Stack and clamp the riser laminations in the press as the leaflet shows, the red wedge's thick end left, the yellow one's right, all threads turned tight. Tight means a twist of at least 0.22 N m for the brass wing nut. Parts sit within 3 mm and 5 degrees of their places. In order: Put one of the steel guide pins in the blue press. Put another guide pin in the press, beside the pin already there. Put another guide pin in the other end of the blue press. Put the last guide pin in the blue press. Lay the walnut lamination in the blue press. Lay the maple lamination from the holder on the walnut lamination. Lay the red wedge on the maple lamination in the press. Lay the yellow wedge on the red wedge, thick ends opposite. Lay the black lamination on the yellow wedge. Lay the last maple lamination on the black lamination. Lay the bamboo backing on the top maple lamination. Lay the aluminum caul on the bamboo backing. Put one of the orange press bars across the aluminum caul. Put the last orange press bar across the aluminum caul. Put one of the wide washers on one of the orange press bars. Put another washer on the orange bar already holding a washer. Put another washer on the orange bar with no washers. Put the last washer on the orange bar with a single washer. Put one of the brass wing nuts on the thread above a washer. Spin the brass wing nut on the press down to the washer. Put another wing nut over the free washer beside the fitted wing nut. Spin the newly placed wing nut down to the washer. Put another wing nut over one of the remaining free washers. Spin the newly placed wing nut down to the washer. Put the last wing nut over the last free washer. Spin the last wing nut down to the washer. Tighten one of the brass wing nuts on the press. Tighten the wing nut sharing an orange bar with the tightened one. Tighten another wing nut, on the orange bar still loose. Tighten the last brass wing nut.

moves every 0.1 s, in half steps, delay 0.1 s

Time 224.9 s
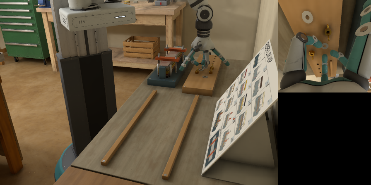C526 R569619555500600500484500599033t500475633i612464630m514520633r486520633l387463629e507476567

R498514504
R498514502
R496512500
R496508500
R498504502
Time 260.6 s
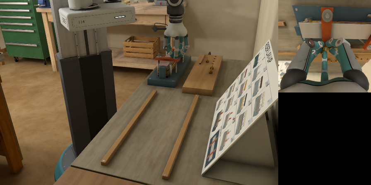C526 R537600550500600500596500529025t500483646i519493645m513519647r487517646l484495646e484452566

Rt500487500i513496501m507508500r493510500l487496500
Rt500488500i512496501m507508500r493510501l488496500
Rt500488500i512496500m507509500r493510500l488496500
Rt500488500i512496500m507510500r493510500l488496500
Ri508498500m505506500r495506500
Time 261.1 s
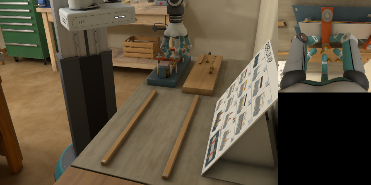C526 R537600550500600500596500529063t500462646i539487646m524533646r476533646l464488646e484452566

Ri503499500m502503500r498503500
Rm499500500r500499500
Ri498501500m499499500r501499500
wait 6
R496496502
hold
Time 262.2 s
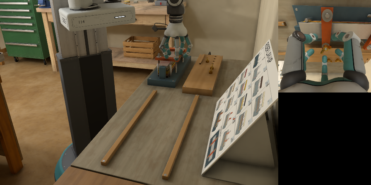C526 R537600550500600500596500529070t500457646i541487646m525535646r475535646l459487646e484452566

hold
R498498500
hold
R500498500
R500498502
R500496502
R502496502
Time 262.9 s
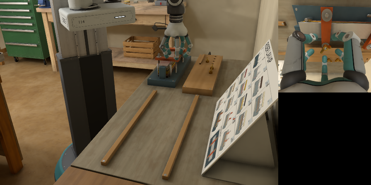C526 R538600550500600500596500529070t500457646i541487646m525535646r475535646l459487646e484452566

R506496504
R508496504
R510496504
R510496506
R508494506
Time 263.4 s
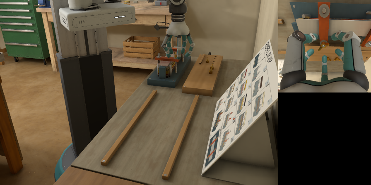C526 R540599551500600500596500529070t500457646i541487646m525535646r475535646l459487646e484452567

R508494504
R508496504
R508498508
R505498520
R505498530
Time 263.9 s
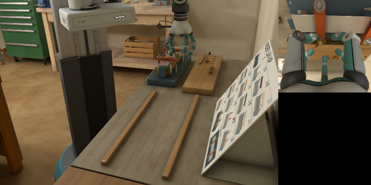C526 R543599553500600500596500529070t500457646i541487646m525535646r475535646l459487646e486453568

R513498532
R523498525
R530498511
R534498497t500502500
R531498483t500503500
